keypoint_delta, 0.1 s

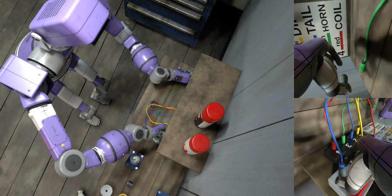R 144 1189 127, 69 48 -54, 35 43 83, 1, tips 21 35 105, 18 57 109, 7 45 63, -10 43 56. L 270 1266 526, 48 52 71, -83 0 56, 13, tips 17 -27 106, 17 -67 108, 6 -43 74, -10 -40 66. Base. Camera 1320, 3 96 28, 100 -3 0

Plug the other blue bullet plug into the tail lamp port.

R504499496504503506501499499t501523485i505479484m500500500r500500500 L501501500503499497496499502i500500500m500500500r500500500 B500500500
